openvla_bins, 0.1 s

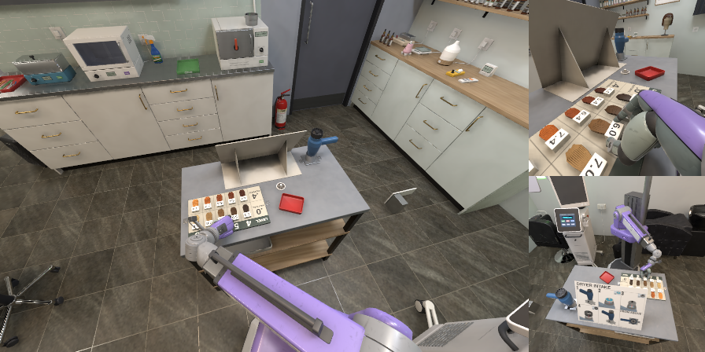R -186 190 861, -29 4 96, 90 -34 29, 8, tips 13 27 121, 16 68 123, 7 33 70, -8 28 65, -17 31 57. Base. Head 20 50. Camera 818, 0 -64 -77

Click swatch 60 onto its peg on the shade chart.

128 129 129 128 128 127 0 128 128 128 128 128 128 128 128 128 128 128 128 128 128 128 128 128 128 128 128
